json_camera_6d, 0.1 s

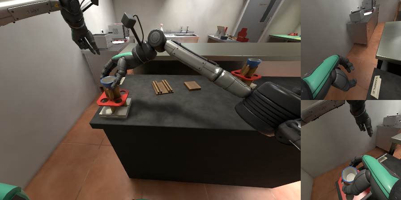R -155 -71 378, -53 84 9, -67 -48 57, 66, tips 15 6 124, 23 87 125, 6 87 125, -10 41 62, -22 40 57. L -285 -257 531, 25 60 76, 70 43 -57, 26, tips 15 -26 124, 24 -67 126, 6 -68 125, -10 -40 66, -22 -39 59. Base. Head 8 34. Camera 1332, -1 -77 -64
{"right": {"position": [-0.155, -0.071, 0.378], "rotation": [-0.522, -0.245, -0.817, -0.668, -0.479, 0.570], "gripper": 0.066, "thumb": [0.015, 0.006, 0.124], "index": [0.023, 0.087, 0.125], "middle": [0.006, 0.087, 0.125], "ring": [-0.010, 0.041, 0.062], "little": [-0.022, 0.040, 0.057]}, "left": {"position": [-0.285, -0.257, 0.531], "rotation": [0.667, -0.677, 0.312, 0.701, 0.429, -0.569], "gripper": 0.026, "thumb": [0.015, -0.026, 0.124], "index": [0.024, -0.067, 0.126], "middle": [0.006, -0.068, 0.125], "ring": [-0.010, -0.040, 0.066], "little": [-0.022, -0.039, 0.059]}, "base": [0.000, 0.000, 0.000], "head": [0.140, 0.594]}

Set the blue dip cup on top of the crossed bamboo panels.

{"right": {"position": [-0.151, -0.078, 0.378], "rotation": [-0.522, -0.245, -0.817, -0.668, -0.479, 0.570], "gripper": 0.066, "thumb": [0.015, 0.006, 0.124], "index": [0.023, 0.087, 0.125], "middle": [0.006, 0.088, 0.125], "ring": [-0.010, 0.041, 0.064], "little": [-0.022, 0.040, 0.058]}, "left": {"position": [-0.285, -0.257, 0.531], "rotation": [0.667, -0.677, 0.312, 0.701, 0.429, -0.569], "gripper": 0.026, "thumb": [0.015, -0.026, 0.124], "index": [0.024, -0.067, 0.126], "middle": [0.006, -0.068, 0.125], "ring": [-0.010, -0.040, 0.066], "little": [-0.021, -0.039, 0.059]}, "base": [0.000, 0.000, 0.000], "head": [0.139, 0.593]}
